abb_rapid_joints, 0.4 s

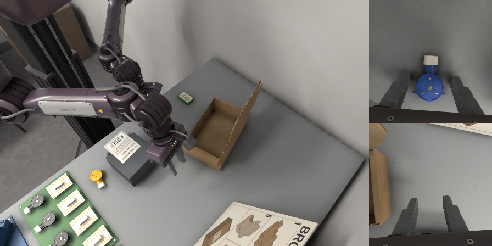R joints 7 5 -26 92 26 -83 1, 520 -134 117, 29 -7 -95, -2 -100 7, 35. L joints -7 14 -60 96 45 -66 23, 320 25 17, 33 3 -94, 10 -100 0, 60. Torso joints 886. Base. Camera 679 -349 749, -28 46 -84, 87 50 -2
T_ROB_R: MoveAbsJ [7.4,5.3,-26.2,92.4,25.8,-82.5,1.1], vmax, fine, tool0;
T_ROB_R: g_MoveTo 35.5;
T_ROB_L: MoveAbsJ [-7.2,13.8,-60.0,95.5,45.2,-65.5,23.0], vmax, fine, tool0;
T_ROB_L: g_MoveTo 59.9;
Set_torso [886.1];
Set_base [0.0,0.0,0.0];

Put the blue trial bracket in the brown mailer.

T_ROB_L: MoveAbsJ [-7.4,13.9,-59.8,95.7,45.0,-65.5,23.1], vmax, fine, tool0;
